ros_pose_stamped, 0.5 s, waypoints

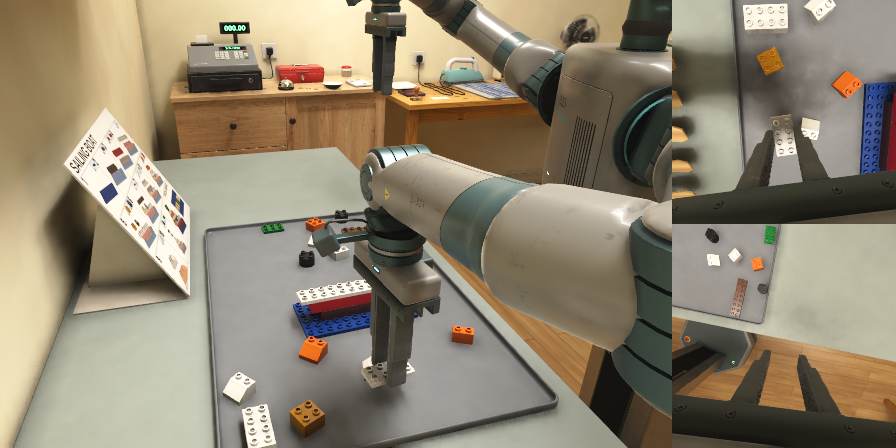R 420 -397 1092, 0 0 -100, 35 -94 0, 43. L 437 296 854, 0 0 -100, 43 -90 0, 31. Camera 487 804 1295, 3 -91 -42, -100 -4 0
right_pose: {position: {x: 0.4205, y: -0.3971, z: 1.0923}, orientation: {x: -0.984, y: -0.178, z: -0.002, w: 0.000}}
right_gripper: {position: 0.0427}
left_pose: {position: {x: 0.4374, y: 0.2964, z: 0.8543}, orientation: {x: -0.976, y: -0.219, z: -0.001, w: 0.000}}
left_gripper: {position: 0.0307}

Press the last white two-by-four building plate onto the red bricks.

right_pose: {position: {x: 0.4210, y: -0.3980, z: 1.0919}, orientation: {x: -0.984, y: -0.178, z: -0.002, w: 0.000}}
left_pose: {position: {x: 0.4232, y: 0.1281, z: 0.8912}, orientation: {x: -0.982, y: -0.187, z: 0.000, w: 0.001}}
left_gripper: {position: 0.0000}
